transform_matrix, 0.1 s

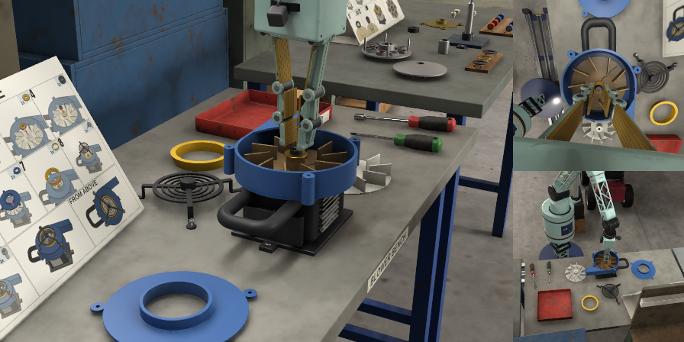R 720 -41 168, 0 0 -100, 77 -63 0, 20. Base. Camera 817 1106 603, -3 -92 -40, -100 3 0
matrix: 0.633 0.774 0.001 0.720 0.774 -0.633 -0.001 -0.041 0.000 0.002 -1.000 0.168; gripper: 0.020
base: 0.000 0.000 0.000

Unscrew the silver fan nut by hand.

matrix: 0.864 0.504 0.001 0.720 0.504 -0.864 -0.002 -0.041 0.000 0.002 -1.000 0.168
